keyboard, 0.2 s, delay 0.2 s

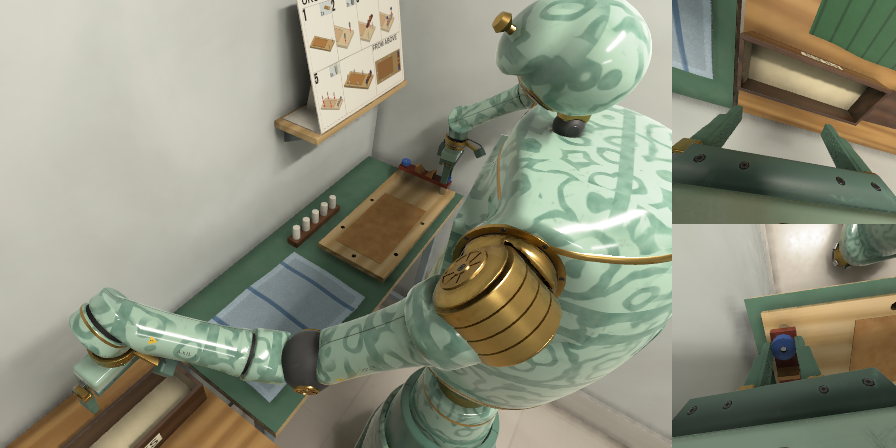R 413 794 1142, 1 100 0, -50 1 -87, 30. L -324 702 366, -22 97 13, -49 1 -87, 110. Base. Camera 882, 4 67 74, 100 -6 0

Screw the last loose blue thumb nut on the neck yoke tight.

R> e24 x30
